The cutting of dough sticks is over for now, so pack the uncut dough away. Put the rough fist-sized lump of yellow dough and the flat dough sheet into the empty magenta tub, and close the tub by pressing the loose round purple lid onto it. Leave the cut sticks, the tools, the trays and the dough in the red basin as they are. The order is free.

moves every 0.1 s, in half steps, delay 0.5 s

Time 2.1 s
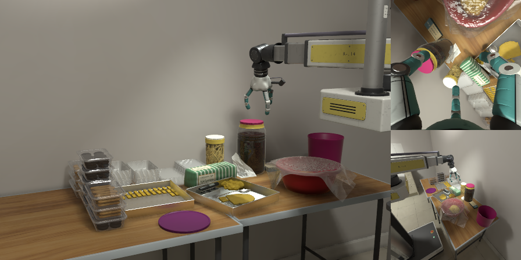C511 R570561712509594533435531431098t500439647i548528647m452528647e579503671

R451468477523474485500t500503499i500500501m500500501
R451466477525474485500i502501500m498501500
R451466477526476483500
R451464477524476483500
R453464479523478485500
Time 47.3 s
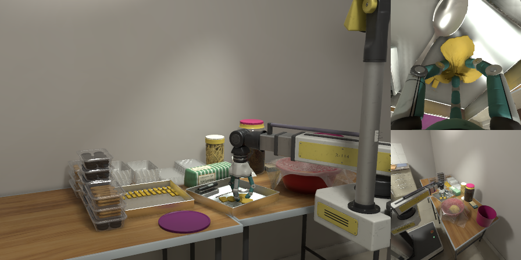C511 R544648663500600500560500420036t500477647i526515647m479512648e564587648

Rt500509496i489494495m510494495
hold
hold
Rt500509496m510494495
Rt500507497i492495496m508495496
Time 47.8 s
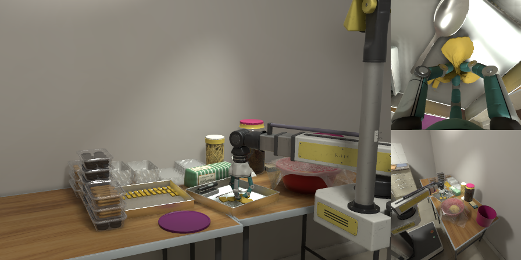C511 R544648663500600500560500420010t500487644i512507643m490506642e565587648

Rt500506498i494496497m506496497
Rt500504499i496498499m504497499
Rt500502500i498499500m501499500
Rt500501500i500500501m500500501
Rt500501500i501500501m499500501
Ri501501501m499501501
Rt500501500
hold
Rm500499500
Ri499500500
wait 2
R500498500
R500488500e500488500
R500476500e500476500
R502462500t500502499e500464500
R500452500e500456500
R500442500e498454500
R500440500e498454500
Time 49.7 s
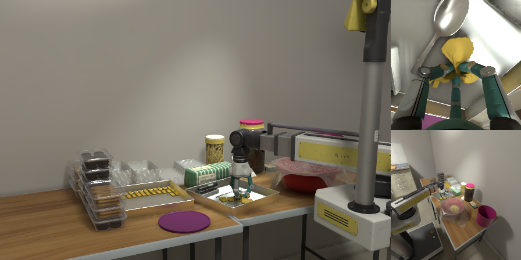C511 R544647663500600500560500420013t500486646i514508645m488507645e565586648

R500440500e500454500
R500442500e498454500
R500440500e498454500
R500442500e500454500
R500440500e500454500
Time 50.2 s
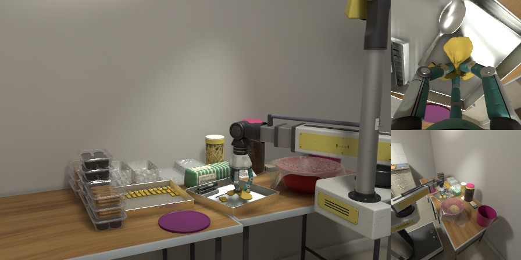C511 R544637663500600500560500420013t500487646i514509645m488507645e565574648

R500440500e500454500
R500440500e500454500
R500440500e500454500
R500440500e500454500
R502442500e500454500
